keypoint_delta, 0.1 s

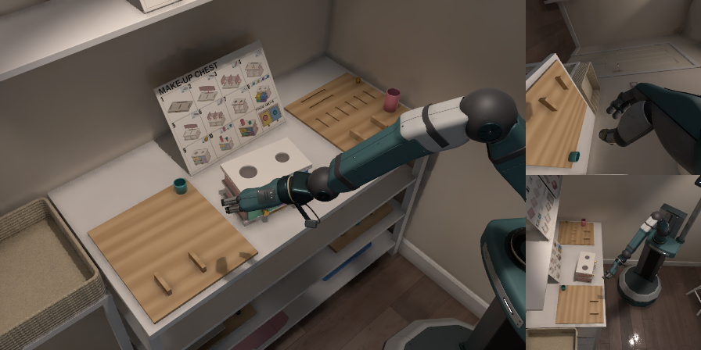R -57 947 798, -47 72 51, -87 -28 -40, 31, tips 15 24 124, 24 70 125, 6 70 125. Base. Camera 1980, 0 73 69, 100 0 0

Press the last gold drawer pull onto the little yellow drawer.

R500500501503502502496499499t500500500i500501500m500500500 B518499434
